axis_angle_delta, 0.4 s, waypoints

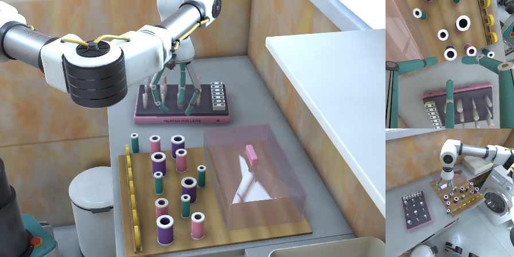R 402 -450 994, 0 0 -100, -7 100 0, 52, tips 0 -32 200, 28 17 199, -28 17 199. Base. Camera -328 -1226 1678, 58 57 -58, 71 -71 0

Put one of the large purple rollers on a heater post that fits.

position: -0.3 0.1 -10.8; rotation: 0.16 -0.14 0.98 0.5; gripper: 5.2; thumb: 0.0 0.0 0.0; index: 0.0 0.0 0.0; middle: 0.0 0.0 0.0
base: 0.0 0.0 0.0
